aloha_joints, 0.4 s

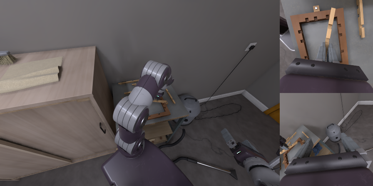R joints 13 -13 34 136 -53 -48 -144, 422 -134 1016, 79 43 -45, 35 -90 -24, 94. L joints 15 10 49 79 -23 56 -48, 378 347 888, -26 27 -93, 75 67 -2, 11. Torso joints 639. Base. Head 47 49. Camera -5 57 1512, 44 48 -76, 73 -68 0
[0.254, 0.166, 0.854, 1.380, -0.403, 0.978, -0.832, 0.12, 0.220, -0.226, 0.594, 2.376, -0.921, -0.835, -2.514, 1.00, 0.639, 0.000, 0.000, 0.000, 0.821, 0.858]

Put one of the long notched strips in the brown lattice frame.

[0.280, 0.197, 0.902, 1.397, -0.305, 0.928, -0.584, 0.00, 0.220, -0.226, 0.594, 2.376, -0.922, -0.834, -2.514, 1.00, 0.639, 0.000, 0.000, 0.000, 0.821, 0.858]
